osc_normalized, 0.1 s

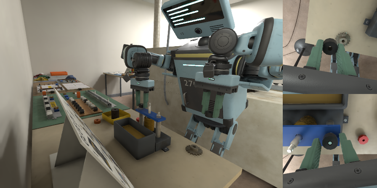R 471 -64 153, 0 0 -100, 20 -98 0, 36. L 438 255 208, 1 -2 -100, 0 -100 2, 26. Base. Camera 873 472 369, -58 -78 -24, -80 59 2

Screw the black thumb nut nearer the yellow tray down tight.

[0.002, 0.002, -0.001, -0.002, -0.001, 0.338, 0.35, 0.000, 0.000, 0.000, 0.000, 0.000, 0.000, 0.71, 0.000, 0.000, 0.000]
